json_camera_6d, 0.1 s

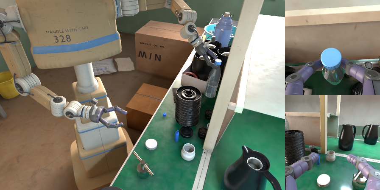R -92 105 901, 98 15 -13, -19 63 -76, 55, tips 0 -36 146, 0 36 147. L 392 -160 1062, 68 71 17, -45 58 -68, 26, tips 0 21 146, 0 -22 146. Camera 861, -2 -77 -63
{"right": {"position": [-0.092, 0.105, 0.901], "rotation": [0.032, -0.766, -0.642, -0.190, 0.626, -0.756], "gripper": 0.055, "thumb": [0.000, -0.036, 0.146], "index": [0.000, 0.036, 0.147]}, "left": {"position": [0.392, -0.160, 1.062], "rotation": [0.582, -0.388, -0.715, -0.447, 0.582, -0.680], "gripper": 0.026, "thumb": [0.000, 0.021, 0.146], "index": [0.000, -0.022, 0.146]}}

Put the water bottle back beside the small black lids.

{"right": {"position": [-0.092, 0.104, 0.901], "rotation": [0.030, -0.766, -0.642, -0.190, 0.626, -0.756], "gripper": 0.056, "thumb": [0.000, -0.036, 0.146], "index": [0.000, 0.037, 0.147]}, "left": {"position": [0.403, -0.127, 1.094], "rotation": [0.595, -0.415, -0.689, -0.387, 0.603, -0.697], "gripper": 0.012, "thumb": [0.000, 0.005, 0.140], "index": [0.000, 0.001, 0.137]}}
